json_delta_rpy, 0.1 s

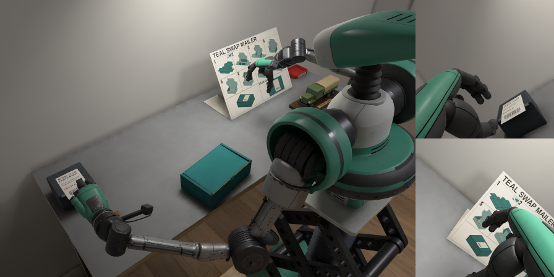R 482 -123 222, 14 1 -99, 99 9 14, 81, tips 15 -1 125, 23 95 126, 6 95 126, -10 40 66, -21 39 60. L 440 612 156, 75 1 -66, -66 -1 -75, 34, tips 15 -23 124, 23 -71 125, 6 -71 125, -10 -40 66, -21 -39 60. Base. Camera -263 754 919, 58 -48 -65, -64 -77 0

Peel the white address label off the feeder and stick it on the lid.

{"right": {"position": {"x": -0.3, "y": 0.1, "z": 0.0}}, "left": {"position": {"x": 3.6, "y": 0.4, "z": -5.2}, "rotation": {"roll": 0.1, "pitch": -1.5, "yaw": 0.0}}}
